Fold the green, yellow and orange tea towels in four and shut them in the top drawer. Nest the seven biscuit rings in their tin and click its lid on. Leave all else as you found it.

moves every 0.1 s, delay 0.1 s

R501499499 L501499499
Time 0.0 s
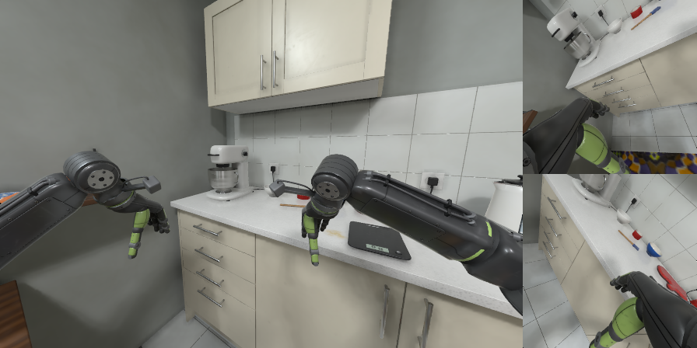C509 R530563352500600501508500600096t515488623i521606624m504606625r487607622l472604602e591545293 L427561356500600501491501400096t515512623i521394624m504394625r487393622l472396602e385558285 E505509

E491501
E469505
E438511
E405516
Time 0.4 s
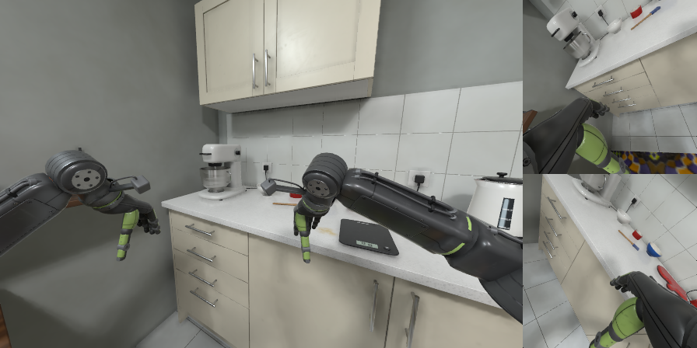C509 R521562354500600500501500600096t515488623i521606624m504606625r487607622l472604602e586544299 L419561350500600501498501400096t515512623i521394624m504394625r487393622l472396602e381558277 E501510

L501498499 E378521
E360524
E355525
E362523
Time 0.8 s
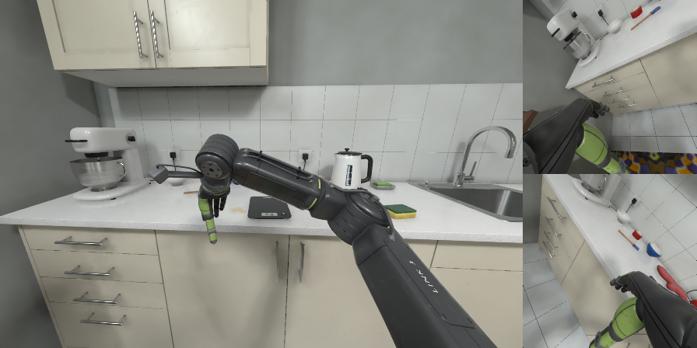C515 R456560348500600500452500588096t515488623i521606624m504606625r487607622l472604602e539542332 L368558294499600500548501412096t515512623i521394624m504394625r487393622l472396602e371556212 E472515

E381520
E410515
E446509
hold
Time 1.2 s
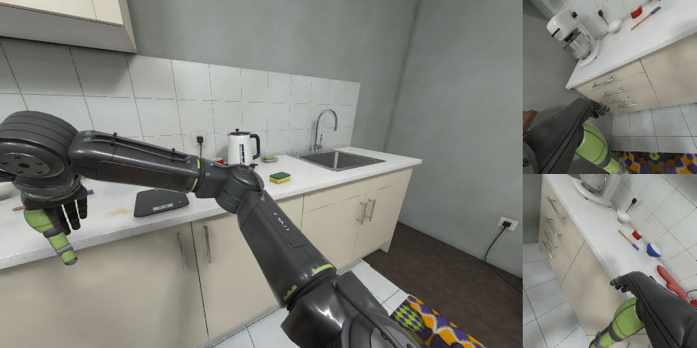C519 R406558315500600500418500557096t515488623i521606624m504606625r487607622l472604602e488540338 L352557228499600500582501443096t515512623i521394624m504394625r487393622l472396602e391554156 E445519

hold
hold
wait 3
E501500
E510500
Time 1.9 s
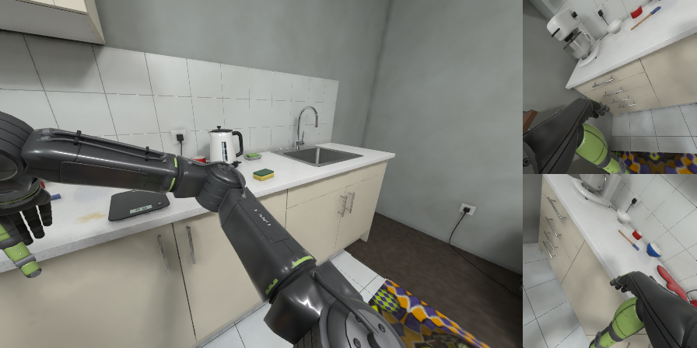C520 R398558307500600500413500549096t515488623i521606624m504606625r487607622l472604602e478540337 L352556215499600500587501450096t515512623i521394624m504394625r487393622l472396602e398554147 E440520

E528499
E553498
E579497
E603497
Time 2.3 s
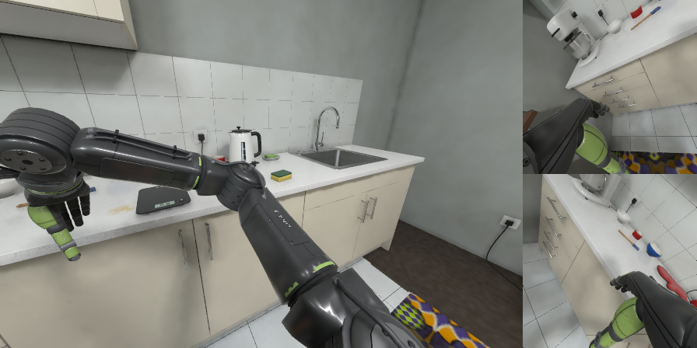C519 R410558320500600500421500561096t515488623i521606624m504606625r487607622l472604602e493540339 L352556235499600500579501439096t515512623i521394624m504394625r487393622l472396602e388554161 E448520

E625496
E644495
E660494
E671494
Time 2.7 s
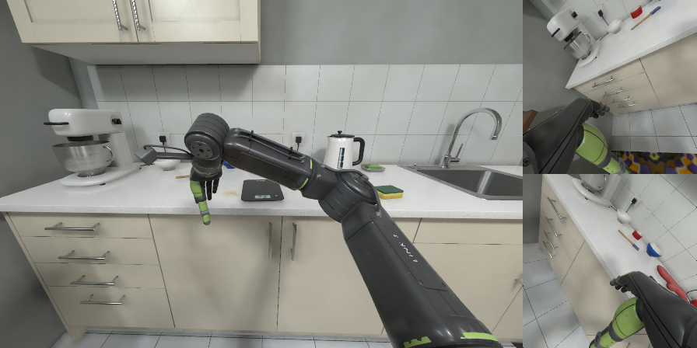C519 R471559352500600500463500593096t515488623i521606624m504606625r487607622l472604602e552541326 L378557310500600500536501407096t515512623i521394624m504394625r487393622l472396602e371554228 E479519

E678494
E680494
E677494
E669494
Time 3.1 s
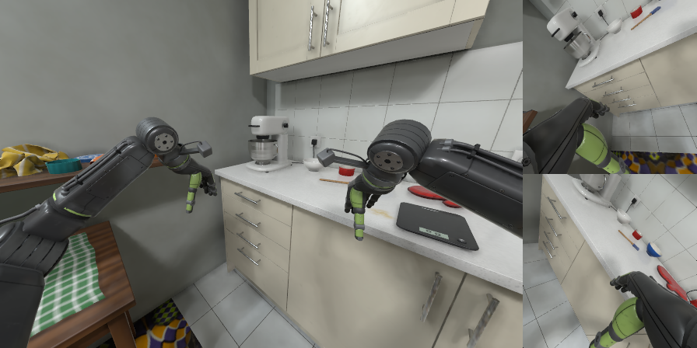C517 R567559337500600500538500593096t515488623i521606624m504606625r487607622l472604602e607541262 L470557371500600501462501408096t515512623i521394624m504394625r487393622l472396602e408555317 E523517

E658494
E641495
E621495
E598496
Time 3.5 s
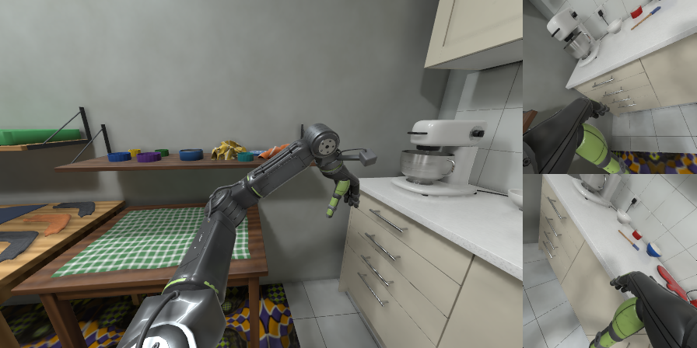C516 R621560271500600500587500549096t515488623i521606624m504606625r487607622l472604602e606542187 L567558358500600501412501452096t515512623i521394624m504394625r487393622l472396602e485555355 E561516

E572497
E545499
hold
hold
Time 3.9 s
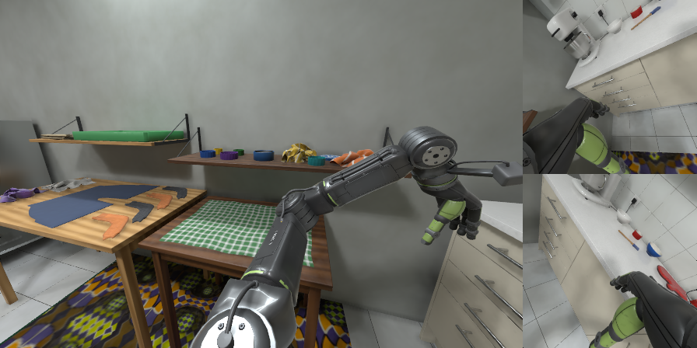C515 R629560232500600500598500520096t515488623i521606624m504606625r487607622l472604602e589542157 L604558332501600500402501481096t515512623i521394624m504394625r487393622l472396602e524556353 E579515

hold
hold
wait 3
R499497499 L499497499
R499494499e500495500 L499493499e500495500
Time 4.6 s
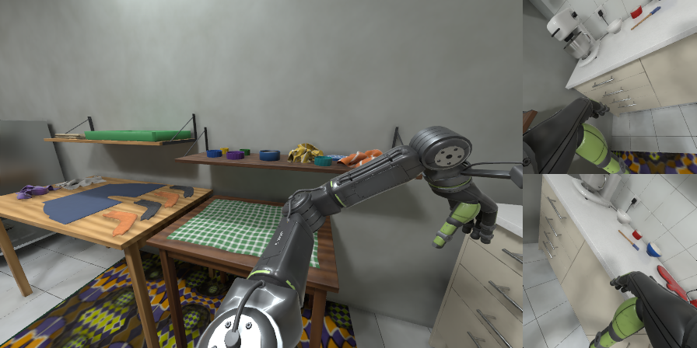C515 R629560230500600500598500518096t515488623i521606624m504606625r487607622l472604602e588542156 L606558330501600500402501482096t515512623i521394624m504394625r487393622l472396602e527556353 E580515

R499489499e500489500 L499488499e500489500
R499484499e500484500 L499483498e500484500
R499480498e500482500 L499480498e500482500
R499475498e500479501 L499476499e502479499
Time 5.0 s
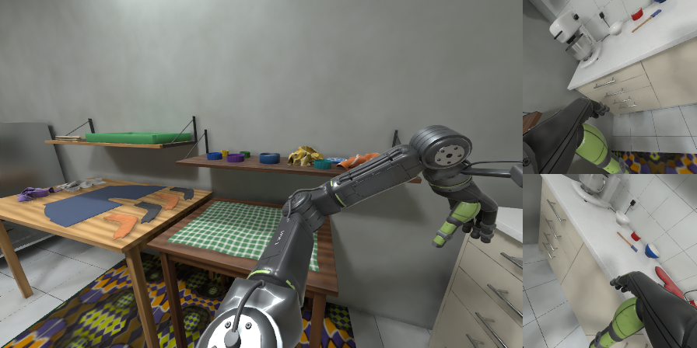C515 R629560230500600500598500518096t515488623i521606624m504606625r487607622l472604602e587543156 L606558330501600500402501482096t515512623i521394624m504394625r487393622l472396602e527556353 E580515

R499473499e500477502 L499473499e502477499
R499475500e500477501 L499474499e501477499
R499478499e500479500 L499478499e500479500
R499479499e500480500 L499479499e500480500
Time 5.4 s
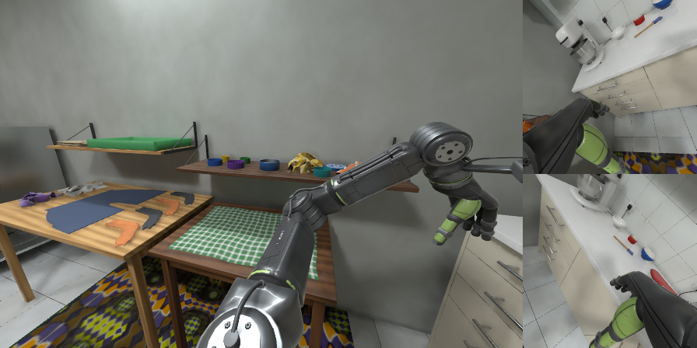C515 R629558230500600500598500518096t515488623i521606624m504606625r487607622l472604602e587542156 L606556330501600500402501482096t515512623i521394624m504394625r487393622l472396602e527556352 E580515

R499479499e500480500 L499478498e501480500
R499478499e500479500 L499477498e501479500
R499477498e500479500 L499477498e500478500
R499478498e500480500 L499479499e500479500
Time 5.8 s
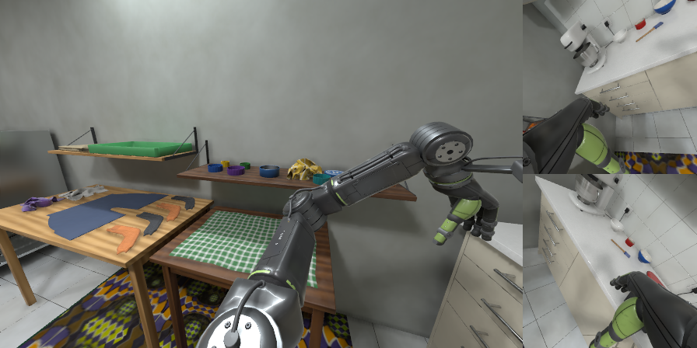C515 R629558230500600500598500518096t515488623i521606624m504606625r487607622l472604602e587542156 L605556330501600500402501482096t515512623i521394624m504394625r487393622l472396602e527556352 E580515

R499480499e500481500 L499480499e500481500
R499480499e500481500 L499480499e500481500
R499479499e500481501 L499478499e501480500
R499479499e500481501 L499478498e501480500
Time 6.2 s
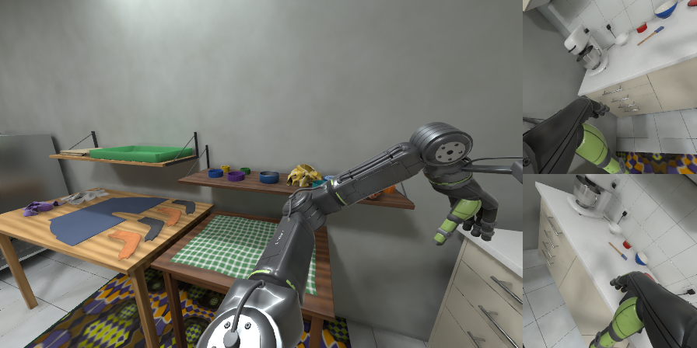C515 R629558230500600500598500518096t515488623i521606624m504606625r487607622l472604602e587542156 L605556330500600500402501482096t515512623i521394624m504394625r487393622l472396602e527556352 E580515

R499480499e500481500 L499480498e501481500
R499480498e500481500 L499480498e501481500
R499480498e501481500 L499480499e500481500
R499479499e501480500 L499478499e500480500
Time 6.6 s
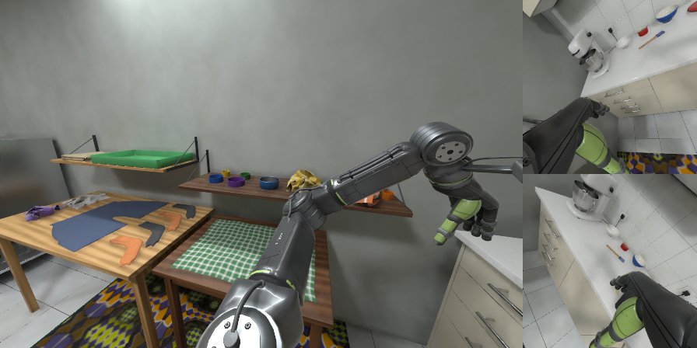C515 R629558230500600500598500518096t515488623i521606624m504606625r487607622l472604602e587542156 L605556330501600500402501482096t515512623i521394624m504394625r487393622l472396602e527556352 E580515

R499476499e500478501 L499476499e501478500
R499477499e500479501 L499476499e501478499
R498479498e500481500 L499479498e501480500
R498480498e500481500 L499480498e500481500
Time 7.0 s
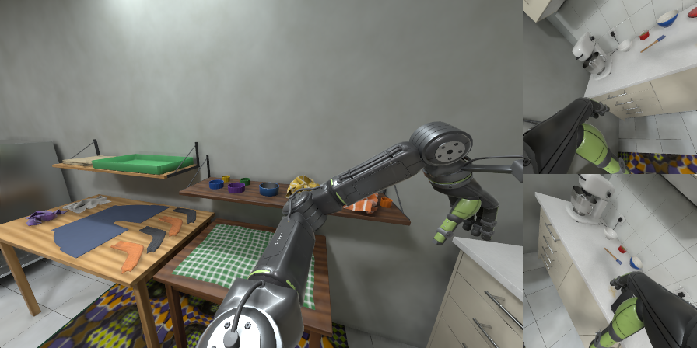C515 R629558230500600500598500518096t515488623i521606624m504606625r487607622l472604602e587542156 L605556330501600500402501482096t515512623i521394624m504394625r487393622l472396602e527556352 E580515

R499480498e500481500 L499480498e500481500
R499483499e501483500 L499482499e500483500
R499487499e501485499 L499486499e499485501
R499493499 L499492499e499492501
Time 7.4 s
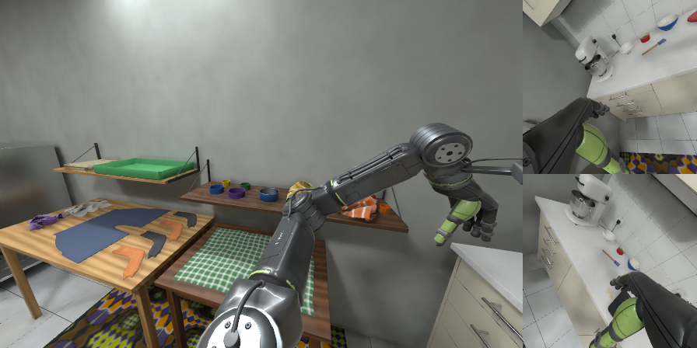C515 R628559230500600500598500518096t515488623i521606624m504606625r487607622l472604602e587542156 L605557330501600500402501483096t515512623i521394624m504394625r487393622l472396602e526556352 E580515

Le500497500
R499499498
hold
hold
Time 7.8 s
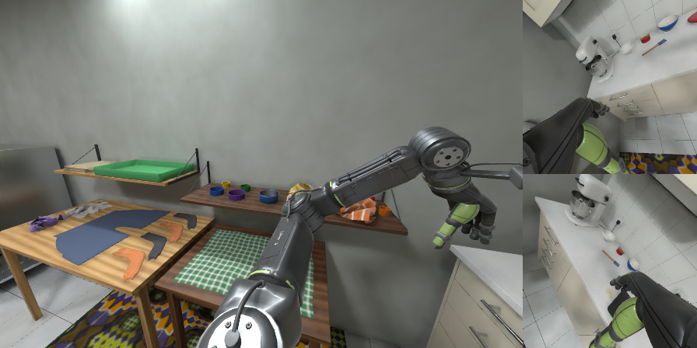C515 R629560230500600500598500518096t515488623i521606624m504606625r487607622l472604602e587542155 L605558330500600500402501482096t515512623i521394624m504394625r487393622l472396602e526556353 E580515

hold
B500501501
B498503507
B496507515
L497498500 B494511525
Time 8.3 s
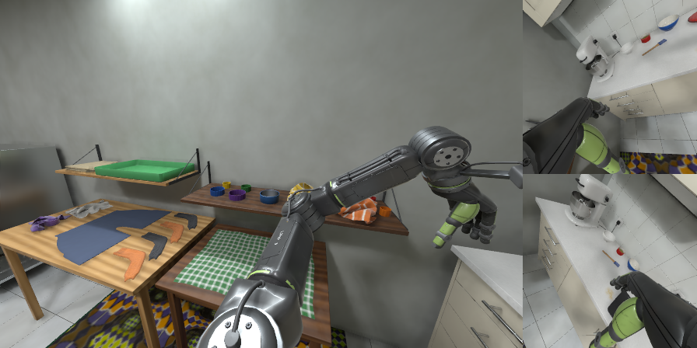C515 R629560230500600500598500518096t515488623i521606624m504606625r487607622l472604602e587542156 L605558330500600501402500483096t515512623i521394624m504394625r487393622l472396602e525556353 E580515

B492515534
B490519543
B488523550
B486526557
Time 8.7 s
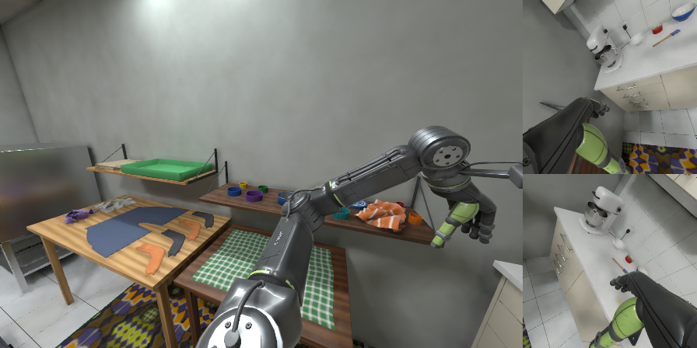C515 R628560230500600501598500518096t515488623i521606624m504606625r487607622l472604602e586542156 L605558330500600501402501482096t515512623i521394624m504394625r487393622l472396602e525556353 E580515

B484528563
B482530569
B481532574
B480534577
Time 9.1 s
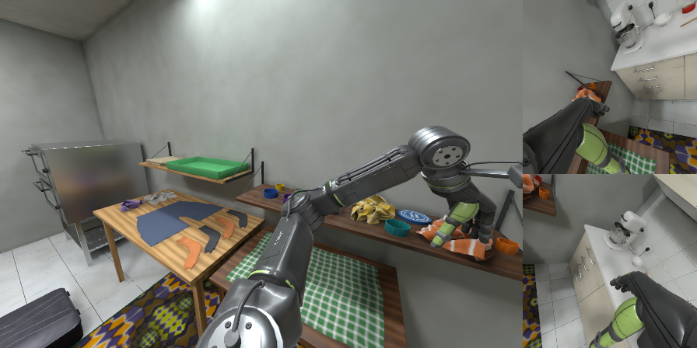C515 R628560230500600500598500518096t515488623i521606624m504606625r487607622l472604602e586542155 L605558330500600500402500482096t515512623i521394624m504394625r487393622l472396602e525556353 E580515

B479535579
B479536581
B479536582
B479535582
